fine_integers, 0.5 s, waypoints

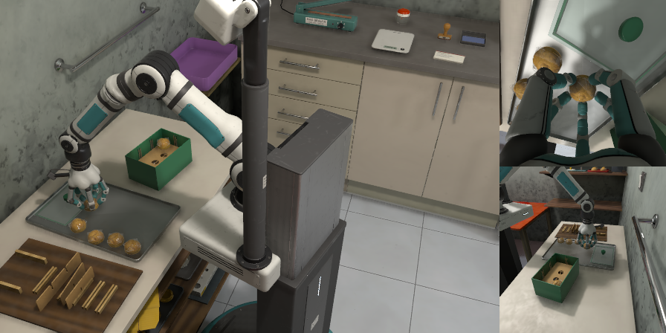R 616 154 64, 0 -1 -100, -22 -98 0, 42, tips 0 -30 146, 28 -9 146, 17 23 146, -17 23 147, -27 -9 146. Base. Camera -548 920 1223, 45 -65 -62, -82 -57 0
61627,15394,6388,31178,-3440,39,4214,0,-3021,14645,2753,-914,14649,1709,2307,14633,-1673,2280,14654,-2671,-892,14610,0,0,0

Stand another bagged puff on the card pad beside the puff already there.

60851,3164,15273,31091,3442,-160,2734,0,-2883,14567,2408,-806,14520,1515,2054,14514,-1436,1966,14494,-2437,-802,14528,-7,-14,1
